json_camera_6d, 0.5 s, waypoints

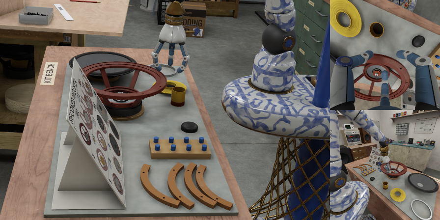R 16 -148 1751, -8 90 43, -6 42 -90, 61, tips 0 -39 146, 33 19 146, -33 19 146. Base. Camera 796, 7 -90 -43
{"arm": {"position": [0.016, -0.148, 1.751], "rotation": [0.994, 0.102, -0.022, -0.064, 0.425, -0.903], "gripper": 0.061, "thumb": [0.000, -0.039, 0.146], "index": [0.033, 0.019, 0.146], "middle": [-0.033, 0.019, 0.146]}, "base": [0.000, 0.000, 0.000]}

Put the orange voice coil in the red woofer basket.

{"arm": {"position": [0.087, -0.092, 1.794], "rotation": [0.995, 0.092, -0.026, -0.063, 0.428, -0.901], "gripper": 0.061, "thumb": [0.000, -0.039, 0.146], "index": [0.033, 0.019, 0.146], "middle": [-0.033, 0.019, 0.146]}, "base": [0.000, 0.000, 0.000]}
